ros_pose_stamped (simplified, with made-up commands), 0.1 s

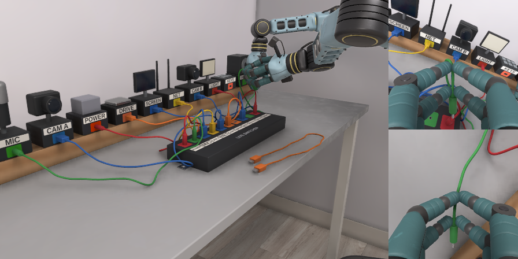R 547 -349 71, 2 18 -98, 96 27 7, 0, tips 18 2 129, 19 13 131, -19 10 129, -19 -8 129. L 554 -53 171, 86 -39 -32, -28 -90 34, 0, tips 19 6 130, 19 -9 130, -19 -9 130, -19 8 129. Base. Camera 484 1073 369, 20 -93 -32, -98 -21 0
right_pose: {position: {x: 0.5467, y: -0.3489, z: 0.0715}, orientation: {x: -0.599, y: -0.795, z: -0.079, w: 0.049}}
right_gripper: {position: 0.0000}
right_thumb: {thumb_x: 0.0183, thumb_y: 0.0016, thumb_z: 0.1294}
right_index: {index_x: 0.0186, index_y: 0.0133, index_z: 0.1307}
right_middle: {middle_x: -0.0186, middle_y: 0.0096, middle_z: 0.1294}
right_ring: {ring_x: -0.0186, ring_y: -0.0079, ring_z: 0.1289}
left_pose: {position: {x: 0.5543, y: -0.0532, z: 0.1713}, orientation: {x: 0.811, y: -0.022, z: 0.539, w: 0.227}}
left_gripper: {position: 0.0000}
left_thumb: {thumb_x: 0.0186, thumb_y: 0.0060, thumb_z: 0.1300}
left_index: {index_x: 0.0186, index_y: -0.0091, index_z: 0.1299}
left_middle: {middle_x: -0.0186, middle_y: -0.0091, middle_z: 0.1296}
left_ring: {ring_x: -0.0186, ring_y: 0.0082, ring_z: 0.1294}
base: {forward: 0.0000, left: 0.0000, turn_left: 0.000}

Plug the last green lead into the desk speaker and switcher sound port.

right_pose: {position: {x: 0.5447, y: -0.3558, z: 0.0725}, orientation: {x: -0.510, y: -0.857, z: -0.059, w: 0.042}}
right_thumb: {thumb_x: 0.0183, thumb_y: 0.0078, thumb_z: 0.1257}
right_index: {index_x: 0.0186, index_y: 0.0051, index_z: 0.1276}
right_middle: {middle_x: -0.0186, middle_y: -0.0072, middle_z: 0.1211}
right_ring: {ring_x: -0.0186, ring_y: 0.0093, ring_z: 0.1201}
left_pose: {position: {x: 0.5460, y: -0.0473, z: 0.1439}, orientation: {x: 0.686, y: -0.137, z: 0.692, w: 0.178}}
left_thumb: {thumb_x: 0.0187, thumb_y: 0.0015, thumb_z: 0.1283}
left_index: {index_x: 0.0186, index_y: 0.0003, index_z: 0.1259}
left_middle: {middle_x: -0.0186, middle_y: 0.0073, middle_z: 0.1215}
left_ring: {ring_x: -0.0186, ring_y: -0.0095, ring_z: 0.1203}
